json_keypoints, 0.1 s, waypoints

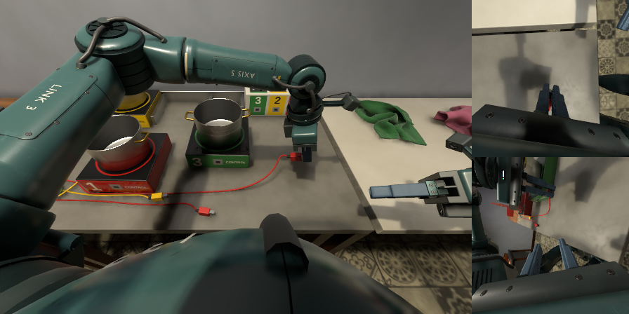R 332 -221 137, 5 86 -51, 46 -47 -75, 34. L 441 -105 101, 1 -32 -95, -100 9 -4, 7. Base. Head 11 49. Camera 106 16 441, 65 13 -75, 20 -98 0
{"right": {"points": [325.8, -324.2, 197.5, 319.2, -208.2, 157.1, 344.0, -233.5, 116.5]}, "left": {"points": [439.5, -67.2, 214.6, 427.5, -104.2, 100.2, 454.2, -106.5, 101.3]}, "base": [0.0, 0.0, 0.000], "head": [0.199, 0.851]}

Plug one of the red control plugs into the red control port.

{"right": {"points": [342.2, -317.9, 199.6, 346.4, -202.4, 157.6, 368.6, -230.4, 117.3]}, "left": {"points": [457.9, -63.9, 214.4, 450.5, -113.9, 105.1, 469.8, -108.6, 103.2]}, "base": [0.0, 0.2, 0.000], "head": [0.193, 0.851]}
